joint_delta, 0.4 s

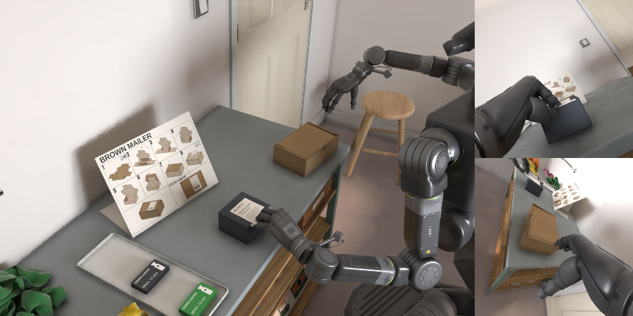R joints 82 39 -73 86 107 -60 -41, 542 -85 905, 4 16 -99, 19 97 16, 96, tips 15 -13 123, 21 106 124, 4 106 125, -12 107 121, -28 103 103. L joints -10 1 68 114 105 -59 -66, 310 496 862, 88 -6 -48, -48 -12 -87, 0, tips 15 -38 124, 21 -50 125, 4 -54 125, -12 -55 121, -28 -49 109. Torso joints 226. Base. Camera -430 1224 1831, 62 -52 -59, -64 -77 0

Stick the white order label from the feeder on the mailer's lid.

Rt500500500i500500500m500500500r500500500l500501499 L480513514546493510557500t501492498i499505498m500502499r500500500l500500500 B500500500
